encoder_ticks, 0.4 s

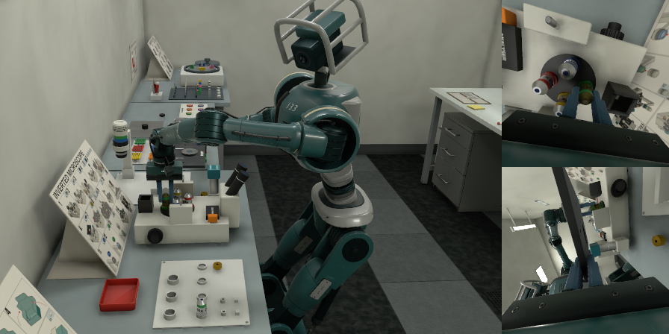R joints 10 58 -13 78 148 -92 -8, 400 -316 182, 2 100 -1, 1 -1 -100, 10. L joints 99 4 -118 72 109 -67 153, 505 -7 117, 0 -1 -100, 100 2 0, 23. Torso joints 381. Base. Camera 367 1456 847, -8 -92 -39, -100 8 3
2167,2704,1896,2932,3732,1001,1961,10,3177,2093,701,2868,3288,1288,3792,23,381,0,0,2048

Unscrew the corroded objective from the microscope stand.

2165,2696,1901,2928,3743,995,1951,0,3177,2089,701,2863,3291,1281,3790,38,381,0,0,2048
